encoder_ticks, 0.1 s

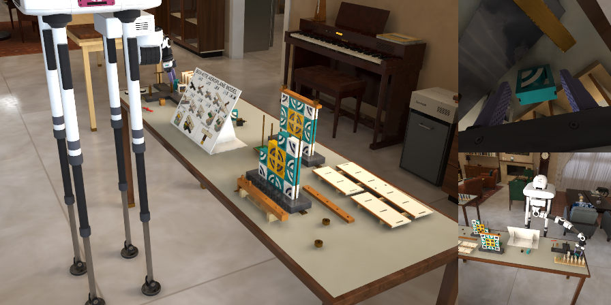R joints -83 83 97 40 76 77 -101, 598 588 53, 18 -12 -98, 55 83 0, 68. Torso joints 682. Base. Camera -473 -1990 883, 45 79 -43, 87 -49 2
1105,2992,3157,2505,2916,2924,894,68,682,0,0,2048

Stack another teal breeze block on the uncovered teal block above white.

1105,2992,3157,2506,2916,2924,894,28,682,0,0,2048
